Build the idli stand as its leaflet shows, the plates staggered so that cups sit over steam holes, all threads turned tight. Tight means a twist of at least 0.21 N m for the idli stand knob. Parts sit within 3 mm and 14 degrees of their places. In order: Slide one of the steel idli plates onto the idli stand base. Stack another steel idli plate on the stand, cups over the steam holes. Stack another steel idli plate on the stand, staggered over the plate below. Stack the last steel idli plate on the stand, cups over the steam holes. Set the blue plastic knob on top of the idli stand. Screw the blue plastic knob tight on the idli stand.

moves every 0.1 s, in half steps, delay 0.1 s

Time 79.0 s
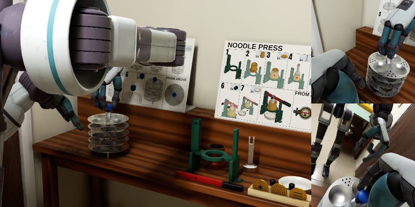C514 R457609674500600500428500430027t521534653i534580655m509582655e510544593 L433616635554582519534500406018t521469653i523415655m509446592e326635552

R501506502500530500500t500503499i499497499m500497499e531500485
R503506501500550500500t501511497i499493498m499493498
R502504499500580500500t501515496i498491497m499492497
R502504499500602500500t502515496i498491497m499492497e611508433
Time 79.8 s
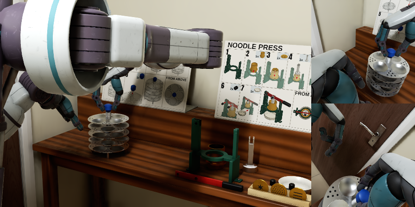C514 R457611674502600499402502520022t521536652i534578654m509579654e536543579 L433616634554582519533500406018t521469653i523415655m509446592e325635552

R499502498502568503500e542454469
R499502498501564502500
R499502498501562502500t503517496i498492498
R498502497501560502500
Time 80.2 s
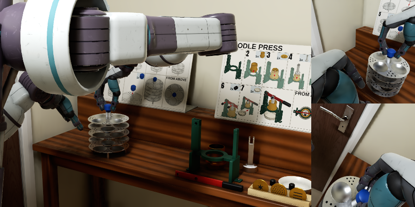C514 R457611674501600499423501564022t521536652i534577654m509579654e544532573 L433616634554582519533500406018t521469653i523415655m509446592e326635552

R498502497500558500500e507470493
R498504497500556500500t503514497m500493498e502496496
R499504498502560499500t503512497i499492498m500494498
R499504498501566497500t503511497i499493498
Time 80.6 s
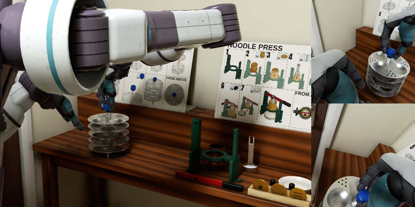C514 R457610674499600499455501589022t521536653i534578654m509580654e546526571 L433616635554582519534500406018t521469653i523415655m509446592e326635552

R497504499501568497500t502510497i499494498
R497504499501576497500t502509498m500495498
R497504499501590497500e458512538
R498504501499604498500t503513497i498493498m500493498
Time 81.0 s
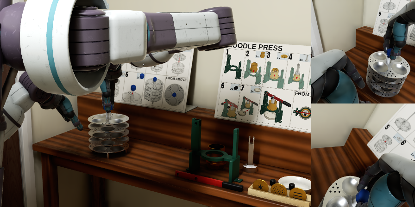C514 R457610674499600499504501600023t521536653i534578654m509580654e543528574 L433616634554582519534500406018t521469653i523415655m509446592e326634552

R496504500499612498500t502514497i498492498e419514562
R496504500500608496500t502514496m499493498
R496504500499590494500e416514555
R497504502497564495500t502509498i499495499m500495499
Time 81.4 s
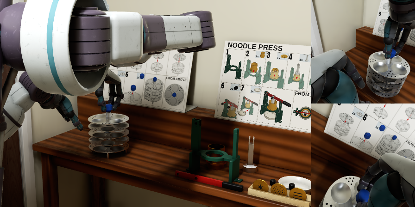C514 R457610674498600501571501571022t521536653i534578654m509580654e530531584 L433616634554582519534500406018t521469653i523415655m509446592e326635552

R498504501498532497500t501502500i500499500m501499500
R499504498499502498500t500499500i500501500m501500500
R499502498499472498500m500501500
R500500500499446498500t501499500i500501500e541484475
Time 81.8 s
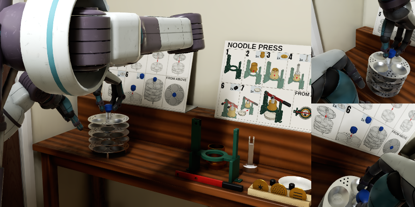C514 R457610674499600500582500558025t521535653i534580655m509581655e523533588 L433616634554582519534500406018t521469653i523415655m509446592e326635552

R499498498500420500500t500499500i500501500m500501500
R499494498501404502500t500496500i500503499m500504499e578478447
R502496496502396503500t500493500i500507499m500506499
R503494498502398503500t500495500i500506500m500506499e571484444
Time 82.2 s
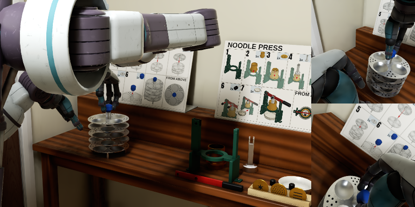C514 R456610674501600499537500593030t521532653i534582654m509584654e533530581 L433616635554582519533500406018t521469653i523415655m509446592e326634552

R504496500502408503500t500498500m500503500
R501496502500418504500m500500501e535470469
R502502499499426503500
R503498501500436504500e513482487
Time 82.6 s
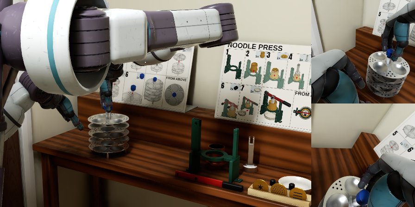C514 R456610673501600499475501597039t521529653i534587654m509588654e544526573 L433616634554582519534500406018t521469653i523415655m509446592e326634552

R503498501500442504500
R504498502500444504500
R502500503499444503500
R500500504501444502500e498558501
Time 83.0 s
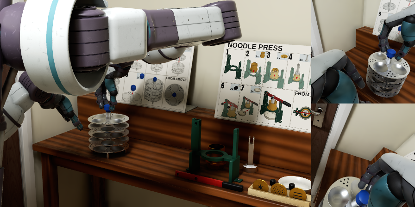C514 R457610673500600500438500578038t521529653i534587654m509588655e546524571 L433616634554582519534500406018t521469653i523415655m509446592e326634552

R499498503501442502500e495574503
R502502499498440501500
R503502501498432501500
R499498503500424500500
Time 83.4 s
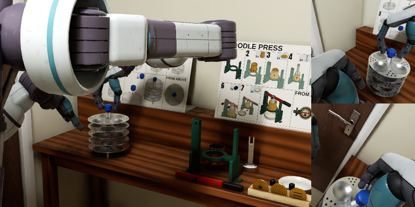C514 R457610673500600500412500547038t521529653i534587654m509587655e545537572 L433616634554582519534500406018t521469653i523415655m509446592e326635552

R499500503500414500500e435534547
R498502501497404499500
R499500503497398499500e395508570
R498502501499396498500
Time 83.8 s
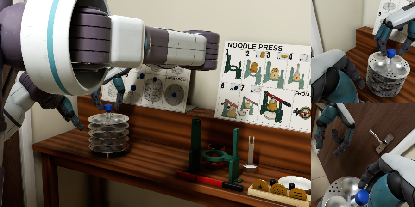C514 R457609673499600501401500486038t521529653i534587654m509587655e533544580 L433616635554582519534500406018t521469653i523415655m509446592e326635552

R498500501499406498500
R497500499498424497500e402486551
R500500500497450495500
hold
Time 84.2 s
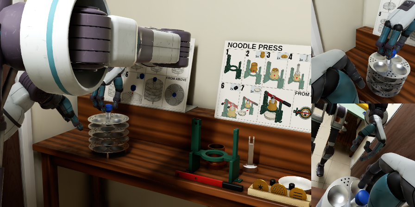C514 R457610674498600501426499432038t521529653i534587654m509587655e513545592 L433616635554582519534500406018t521469653i523415655m509446592e326634552

R502500499498494497500
hold
Rt500499500m500499499
Rt500503500i500497500m500496499
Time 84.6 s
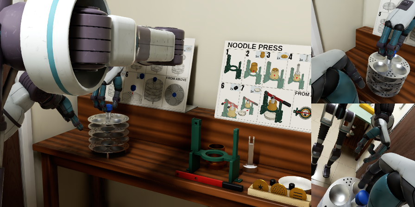C514 R457610673500600500430500428038t521529653i534587654m509587655e509543594 L433616635554582519534500406018t521469653i523415655m509446592e326634552

R500500500502502499500t500504500i500495500m500495500
R503500501
R504500500500502500500t500503500i500495500m500496500
R502502499498504501500t500503500i500496500m500496500
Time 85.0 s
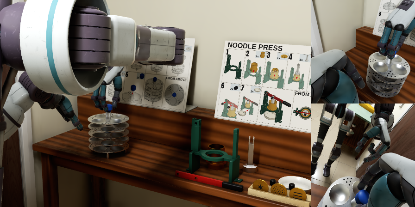C514 R458609674500600501430501429030t521532653i534582654m509583655e509543593 L433616635554582519534500406018t521469653i523415655m509446592e326634552

R499504498500508500500m500499500
R500504500500522500500t500503500m500501500
R500506500500540500500t500499500m500499500
R503506501500568500500t501510498i499495499m500493498e577508461
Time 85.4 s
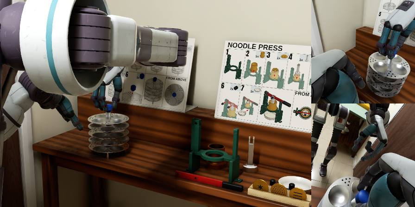C514 R457610673500600500422500437026t521534653i534580655m509582655e512544592 L433616635554582519534500406018t521469653i523415655m509446592e326634552

R502504499500594500500t502520494i498489497m499488496
R502500499501608502500t503526492i498487496m499487495e618498429
R501500497502606503500t502522493i498488496m499489495
R501498497502598503500t502520494m500490496e590464440
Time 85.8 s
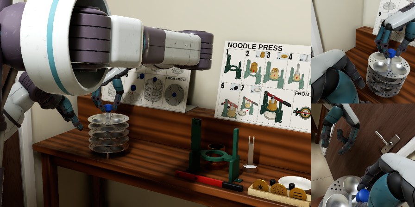C514 R457611674502600499400502497022t522537652i534579654m509579654e529545583 L433616634554582519533500406018t521469653i523415655m509446592e326634552

R499498498502584503500t502518495i499489497
R499498498502572503500i499490497m500491497e547448466
R499500498502566503500t502517495m500492497
R499500498501562502500t502515496i498492498
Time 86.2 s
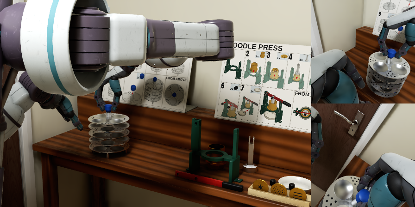C514 R457611674501600499414501552022t521536653i534578654m509579654e543537573 L433616635554582519533500406018t521469653i523415655m509446592e326635552

R499500498503560501500t502514497i498493498m500493498e509438492
R496500498502558499500t502513497e505456497
R496500498500556500500t502512497i499493498m500494498e505488497
R497504499500558500500t501511497i499494498
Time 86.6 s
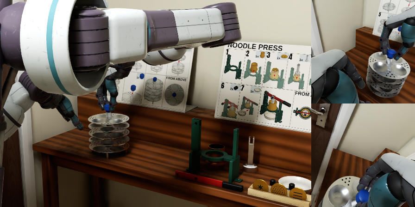C514 R457611673500600499443501582023t521536653i533578654m509579655e546526571 L433616635554582519534500406018t521469653i523415655m509446592e326634552

R500502500502564499500t502510497m500495498
R497502499501566497500t502510498i499495499
R497502499501570497500i499494499
R498502501501582497500t502513497i499492498m499493498e464512529
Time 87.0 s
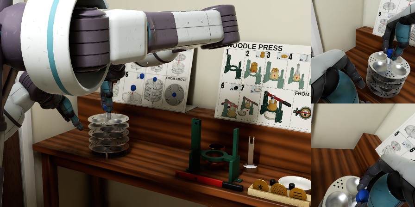C514 R457611673499600499484501599023t521536653i534578655m509580654e545527572 L433616635554582519534500406018t521469653i523415655m509446592e326635552

R498502501501594497500i499493498
R497502502501604497500t501511497m499494498e427512557
R497504502498612497500t501510497i499494498m500495498
R497502502498602497500t501510498e412516559
